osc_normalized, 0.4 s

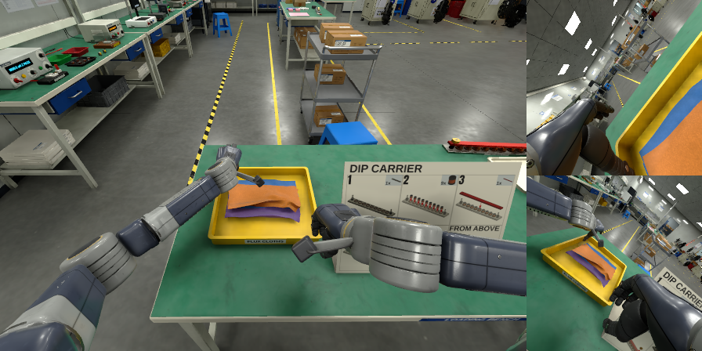R 373 -123 182, 8 4 -100, 99 9 9, 31, tips 15 24 124, 21 70 125, 4 70 125, -13 70 122, -27 73 109. L 736 112 76, 46 21 -86, -88 20 -42, 96, tips 15 12 123, 21 -105 124, 4 -106 125, -12 -107 122, -28 -103 103. Base. Head 0 43. Camera 117 -1 613, 73 0 -68, 0 -100 0

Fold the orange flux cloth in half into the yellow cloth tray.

[0.000, 0.000, 0.000, 0.000, 0.000, 0.000, 0.34, 0.000, 0.000, 0.000, 0.000, 0.000, 0.000, 0.000, 0.000, 0.000, 0.000, 0.000, 0.000, 0.000, 0.000, 0.000, 0.002, 0.002, -0.086, 0.000, 0.000, 0.000, -1.00, 0.000, 0.000, 0.000, 0.000, 0.000, 0.000, 0.000, 0.000, 0.000, 0.000, 0.000, 0.000, 0.000, 0.000, 0.000, 0.000, 0.000, 0.000, 0.000, 0.000]
